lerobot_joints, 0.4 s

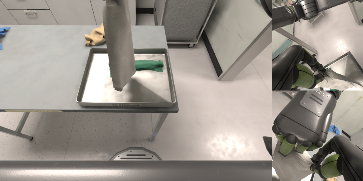R joints 110 10 -66 57 119 -92 -28, 470 43 1219, -6 4 -100, -1 100 4, 0, tips 16 34 125, 25 48 125, 7 49 126, -10 43 56, -22 42 51. L joints 113 34 -67 95 122 -83 -14, 386 45 1216, 7 -3 -100, -6 100 -3, 0, tips 14 -34 125, 25 -47 125, 7 -49 126, -10 -43 56, -22 -41 51. Torso joints 372. Base. Head 0 58. Camera 92 1 1326, 53 0 -85, 0 -100 0
{"right_j1.pos": 110.4, "right_j2.pos": 9.5, "right_j3.pos": -66.0, "right_j4.pos": 57.4, "right_j5.pos": 118.8, "right_j6.pos": -91.6, "right_j7.pos": -28.2, "right_grip.pos": 0, "right_thumb_x.pos": 15.5, "right_thumb_y.pos": 34.1, "right_thumb_z.pos": 125.3, "right_index_x.pos": 24.6, "right_index_y.pos": 47.5, "right_index_z.pos": 124.8, "right_middle_x.pos": 6.9, "right_middle_y.pos": 48.6, "right_middle_z.pos": 125.6, "right_ring_x.pos": -10.5, "right_ring_y.pos": 43.2, "right_ring_z.pos": 55.6, "right_little_x.pos": -22.0, "right_little_y.pos": 41.8, "right_little_z.pos": 50.9, "left_j1.pos": 113.4, "left_j2.pos": 34.1, "left_j3.pos": -67.0, "left_j4.pos": 95.3, "left_j5.pos": 121.6, "left_j6.pos": -83.2, "left_j7.pos": -13.5, "left_grip.pos": 0, "left_thumb_x.pos": 13.5, "left_thumb_y.pos": -33.9, "left_thumb_z.pos": 124.8, "left_index_x.pos": 25.3, "left_index_y.pos": -46.7, "left_index_z.pos": 124.5, "left_middle_x.pos": 7.2, "left_middle_y.pos": -49.2, "left_middle_z.pos": 125.7, "left_ring_x.pos": -9.9, "left_ring_y.pos": -42.8, "left_ring_z.pos": 55.8, "left_little_x.pos": -21.9, "left_little_y.pos": -41.5, "left_little_z.pos": 50.8, "t1.pos": 372.4, "forward.pos": 0.0, "left.pos": 0.0, "turn_left.pos": 0.0, "pan.pos": 0.0, "tilt.pos": 58.0}

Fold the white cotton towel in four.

{"right_j1.pos": 107.7, "right_j2.pos": 6.9, "right_j3.pos": -67.1, "right_j4.pos": 58.5, "right_j5.pos": 116.6, "right_j6.pos": -87.6, "right_j7.pos": -27.4, "right_grip.pos": 0, "right_thumb_x.pos": 18.3, "right_thumb_y.pos": 66.5, "right_thumb_z.pos": 111.3, "right_index_x.pos": 18.8, "right_index_y.pos": 34.3, "right_index_z.pos": 118.6, "right_middle_x.pos": 4.2, "right_middle_y.pos": 34.5, "right_middle_z.pos": 117.4, "right_ring_x.pos": -10.7, "right_ring_y.pos": 43.5, "right_ring_z.pos": 55.3, "right_little_x.pos": -21.4, "right_little_y.pos": 41.0, "right_little_z.pos": 51.3, "left_j1.pos": 110.2, "left_j2.pos": 40.5, "left_j3.pos": -67.7, "left_j4.pos": 100.0, "left_j5.pos": 122.0, "left_j6.pos": -82.2, "left_j7.pos": -16.9, "left_grip.pos": 0, "left_thumb_x.pos": 18.3, "left_thumb_y.pos": -66.3, "left_thumb_z.pos": 110.8, "left_index_x.pos": 19.1, "left_index_y.pos": -34.3, "left_index_z.pos": 119.3, "left_middle_x.pos": 4.2, "left_middle_y.pos": -35.0, "left_middle_z.pos": 117.2, "left_ring_x.pos": -10.0, "left_ring_y.pos": -43.0, "left_ring_z.pos": 55.5, "left_little_x.pos": -21.4, "left_little_y.pos": -41.1, "left_little_z.pos": 51.2, "t1.pos": 372.5, "forward.pos": 0.1, "left.pos": 0.1, "turn_left.pos": 0.0, "pan.pos": 0.0, "tilt.pos": 58.0}
